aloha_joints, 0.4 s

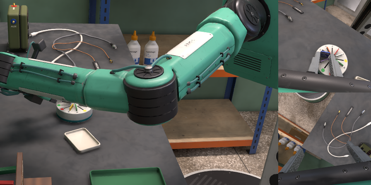R joints 106 3 -74 73 -79 110 -106, 573 75 1106, 0 0 -100, 0 100 0, 110. L joints -43 84 34 91 138 -96 77, 392 523 851, -16 -80 -58, -98 17 4, 23. Torso joints 510. Camera -323 1339 1462, 45 -75 -48, -83 -55 9
[-0.754, 1.458, 0.596, 1.582, 2.406, -1.676, 1.340, 0.21, 1.848, 0.058, -1.295, 1.273, -1.379, 1.923, -1.854, 1.00, 0.510]

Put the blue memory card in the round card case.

[-0.746, 1.444, 0.622, 1.614, 2.335, -1.667, 1.379, 0.20, 1.848, 0.059, -1.295, 1.274, -1.379, 1.923, -1.854, 1.00, 0.510]
